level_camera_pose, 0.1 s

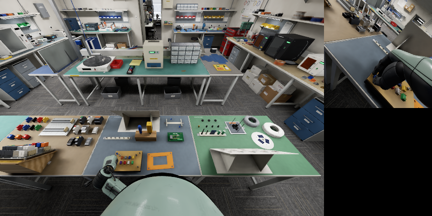R -364 871 256, -3 100 3, -28 -4 96, 4, tips 19 42 149, 32 66 151, 8 64 151, -14 51 67. Base. Head 0 45. Camera 933, 0 71 71, 100 0 0
R409718314497600503472496596004t500500500i500500500m500500500r500500500 B500500500 E500500

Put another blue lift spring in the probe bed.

R409718314498600503472496596000i499500500
